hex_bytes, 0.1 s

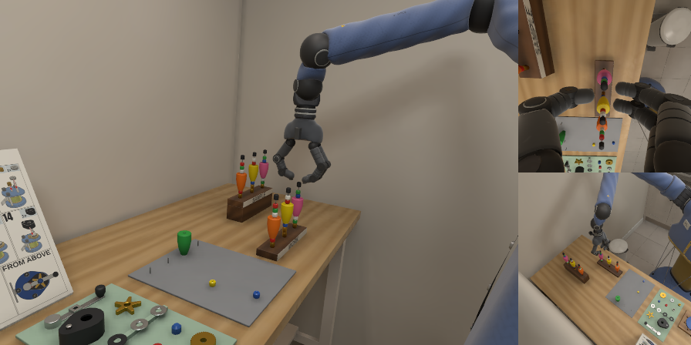R 132 227 935, 1 100 0, 88 -1 -48, 30, tips 0 -27 159, 15 25 160, -15 25 160. Base. Camera 393, 2 22 97, 100 -7 0

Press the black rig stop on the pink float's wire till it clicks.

7C07F86FE800800800CE0800800800800800800800800800800800800
